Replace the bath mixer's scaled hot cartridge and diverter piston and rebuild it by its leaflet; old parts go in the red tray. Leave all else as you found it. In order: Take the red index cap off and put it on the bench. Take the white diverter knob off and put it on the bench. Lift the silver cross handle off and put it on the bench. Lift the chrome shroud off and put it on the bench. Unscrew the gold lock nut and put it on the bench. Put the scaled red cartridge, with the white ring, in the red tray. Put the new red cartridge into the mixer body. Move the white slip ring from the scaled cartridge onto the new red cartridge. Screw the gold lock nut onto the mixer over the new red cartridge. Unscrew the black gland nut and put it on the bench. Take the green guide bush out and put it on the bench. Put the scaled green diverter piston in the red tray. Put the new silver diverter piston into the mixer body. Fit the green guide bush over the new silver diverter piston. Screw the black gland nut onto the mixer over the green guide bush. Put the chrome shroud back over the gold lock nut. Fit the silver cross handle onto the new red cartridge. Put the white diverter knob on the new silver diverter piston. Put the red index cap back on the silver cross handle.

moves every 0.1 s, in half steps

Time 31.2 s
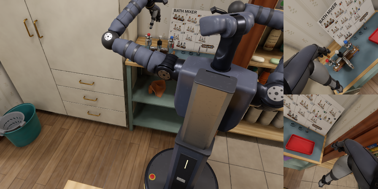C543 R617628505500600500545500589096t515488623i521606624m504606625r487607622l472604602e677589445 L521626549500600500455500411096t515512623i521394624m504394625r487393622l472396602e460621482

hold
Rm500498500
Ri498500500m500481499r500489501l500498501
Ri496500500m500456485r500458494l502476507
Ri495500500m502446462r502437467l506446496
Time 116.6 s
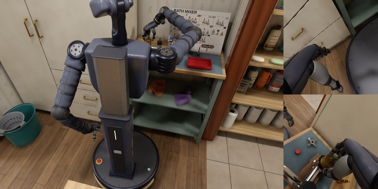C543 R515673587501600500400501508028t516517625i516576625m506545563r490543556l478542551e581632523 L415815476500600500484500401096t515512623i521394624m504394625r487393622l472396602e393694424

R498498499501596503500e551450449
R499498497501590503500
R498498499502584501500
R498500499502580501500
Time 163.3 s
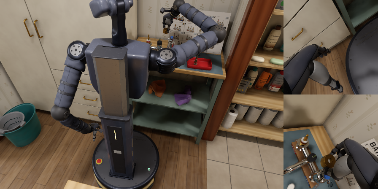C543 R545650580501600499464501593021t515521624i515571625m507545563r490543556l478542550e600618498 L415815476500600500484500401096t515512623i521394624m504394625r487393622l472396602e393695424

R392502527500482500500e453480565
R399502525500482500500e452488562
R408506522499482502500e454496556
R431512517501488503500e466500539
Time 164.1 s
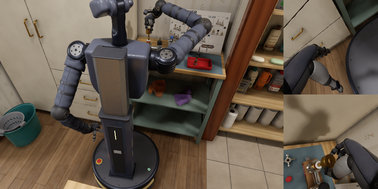C543 R514655587501600499448501585021t515521624i515571625m507545563r490543556l478542550e587616515 L415815476500600500484500401096t515512623i521394624m504394625r487393622l472396602e393695424

hold
hold
R499508497
R499518497
R500528500
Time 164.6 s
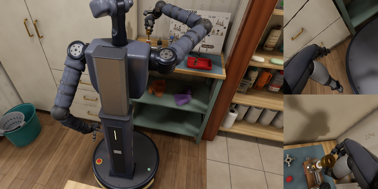C543 R514657587501600499448501586021t515521624i515571625m507545563r490543556l478542550e587617514 L415815476500600500484500401096t515512623i521394624m504394625r487393622l472396602e393695424

R500534500
R500542500
R500546500
R500546500
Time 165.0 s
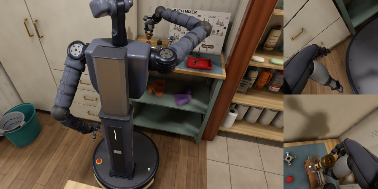C543 R514665587501600499448501586021t515521624i515571625m507545563r490543556l478542550e588621515 L415815476500600500484500401096t515512623i521394624m504394625r487393622l472396602e393695424

R501544498e501516503
R501534498e503506499
R500522500
R500510500
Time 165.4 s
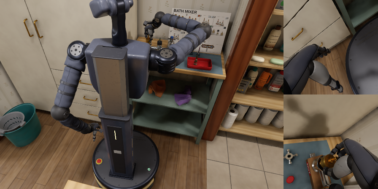C543 R514673587501600499448501586021t515521624i515571625m507545563r490543556l478542550e588623515 L415815476500600500484500401096t515512623i521394624m504394625r487393622l472396602e393695424

hold
hold
R500504500500524500500
R500504500500552500500
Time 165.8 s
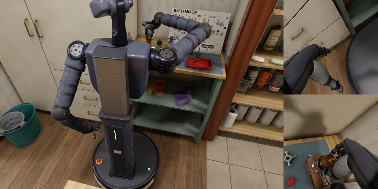C543 R515673587500600500459500591021t515521624i515571625m507545563r490543556l478542550e588623515 L415815476500600500484500401096t515512623i521394624m504394625r487393622l472396602e393695424

R498504499499576497500
R498504499499592497500
R498504499501600498500e441474544
R498504499501604498500
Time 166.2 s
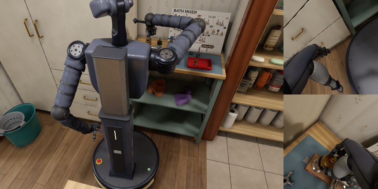C543 R515673587500600499524501597021t514521624i515571625m507545563r490543556l478542550e580618521 L415815476500600500484500401096t515512623i521394624m504394625r487393622l472396602e393695424

R498504499501604498500e420482551
R498504499501602498500
R498504499499590497500
R498504499499572497500t502515497i501485497e435494529
